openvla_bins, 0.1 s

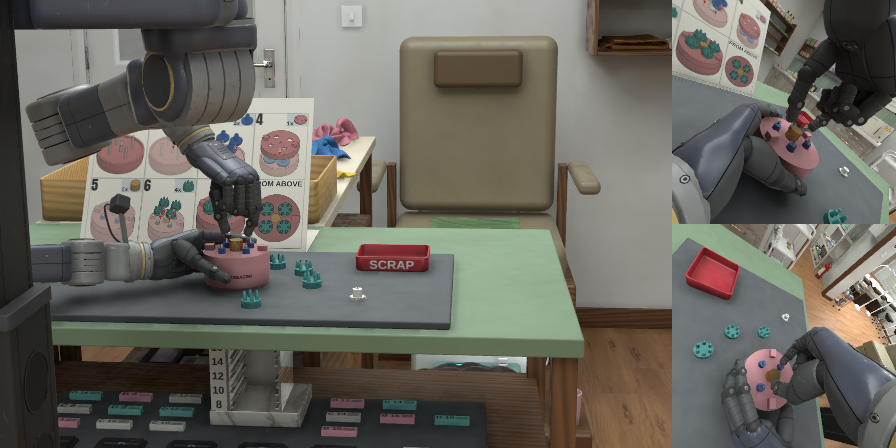R -155 4 1748, 2 98 21, 88 9 -47, 14, tips 15 26 124, 15 67 126, 6 44 74, -10 40 66, -22 39 60. L -156 59 1757, 94 28 -17, -27 39 -88, 96, tips 15 10 124, 22 -111 121, 4 -105 126, -12 -102 123, -28 -101 104. Base. Camera 485, -1 -98 -22

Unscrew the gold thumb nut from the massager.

127 132 129 127 128 129 38 128 128 128 128 128 128 128 128 128 128 128 128 128 128 128 128 128 128 128 128 128 232 128 128 128 128 128 128 128 128 128 128 128 128 128 128 128 128 128 128
